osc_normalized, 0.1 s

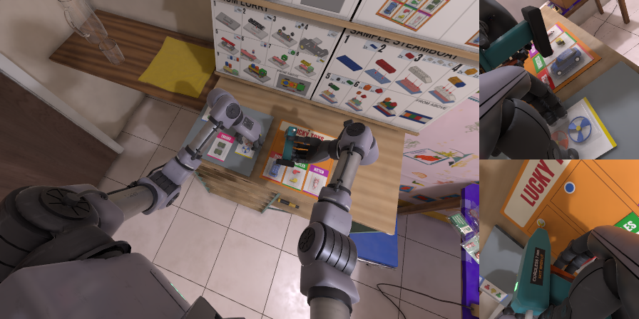R 562 113 102, -37 93 -4, 7 -2 -100, 44, tips 13 25 124, 24 84 126, 5 85 125, -13 77 122, -35 78 109. L 480 239 27, 0 0 -100, -32 95 0, 37, tips 15 -19 124, 23 -72 125, 5 -71 125, -12 -42 56, -28 -40 51. Base. Camera 202 37 744, 27 24 -93, 66 -75 0

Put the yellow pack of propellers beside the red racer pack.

[0.000, 0.000, 0.000, 0.000, 0.000, 0.000, 0.13, 0.014, -0.005, 0.003, 0.000, 0.013, 0.000, 0.000, 0.006, 0.001, -0.001, 0.014, 0.000, -0.002, 0.014, 0.000, 0.003, -0.005, 0.012, 0.000, 0.000, 0.000, 0.53, 0.000, 0.000, 0.000, 0.000, 0.000, 0.000, 0.000, 0.000, 0.000, 0.000, 0.000, 0.000, 0.000, 0.000, 0.000, 0.000, 0.000, 0.000]
